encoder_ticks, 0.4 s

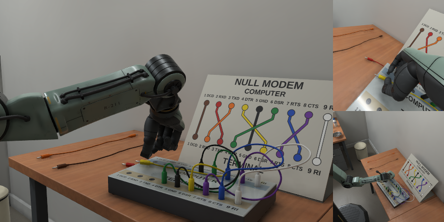R joints 77 21 85 36 -89 -35, 345 -498 71, 15 25 -96, 85 -53 0, 7, tips 22 38 129, 24 75 130, 7 52 89, -13 48 79. Torso joints 695. Base. Camera -465 -399 326, 97 -17 -17, -17 -99 0
2926,2289,3019,2461,1040,1654,7,22,38,129,24,75,130,7,52,89,-13,48,79,695,0,0,2048

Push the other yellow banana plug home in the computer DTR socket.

2917,2270,2990,2467,1083,1633,7,22,38,128,23,75,130,7,52,89,-13,48,79,695,0,0,2048
